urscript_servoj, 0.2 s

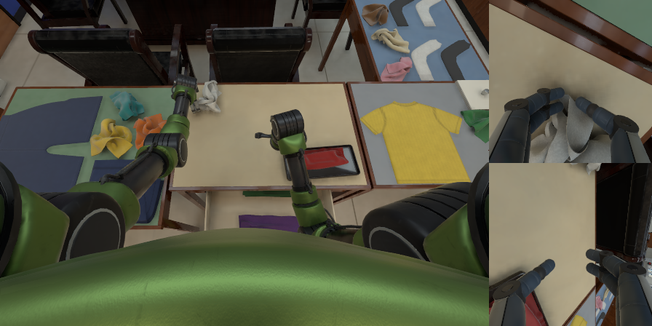R joints -18 -4 123 -2 -113 16, 507 -121 947, 72 0 -70, 70 1 72, 46, tips 0 -32 146, 12 31 147, -12 31 147. L joints 1 35 44 -18 -43 -152, 727 255 794, 0 0 -100, 94 34 0, 16, tips 0 16 142, 12 -17 144, -12 -17 144. Torso joints 659. Base. Head 0 69. Camera 90 0 1638, 36 0 -93, 0 -100 0
servoj([-0.3083, -0.0766, 2.1441, -0.0372, -1.9676, 0.2847]) # right
rq_move(162) # right
set_thumb([0.000, -0.032, 0.146]) # right
set_index([0.012, 0.031, 0.147]) # right
set_middle([-0.012, 0.031, 0.147]) # right
servoj([0.0158, 0.6192, 0.7726, -0.3178, -0.7450, -2.6445]) # left
rq_move(223) # left
set_thumb([0.000, 0.016, 0.142]) # left
set_index([0.012, -0.017, 0.144]) # left
set_middle([-0.012, -0.017, 0.144]) # left
set_torso([0.659])
set_base([0.000, 0.000, 0.0000])
set_head([0.0002, 1.1983])

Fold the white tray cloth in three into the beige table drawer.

set_middle([-0.012, 0.030, 0.147]) # right
servoj([0.0124, 0.6059, 0.7950, -0.3183, -0.7545, -2.6437]) # left
rq_move(241) # left
set_thumb([0.000, 0.011, 0.141]) # left
set_index([0.012, -0.012, 0.144]) # left
set_middle([-0.012, -0.012, 0.144]) # left
set_base([0.000, 0.000, 0.0001])
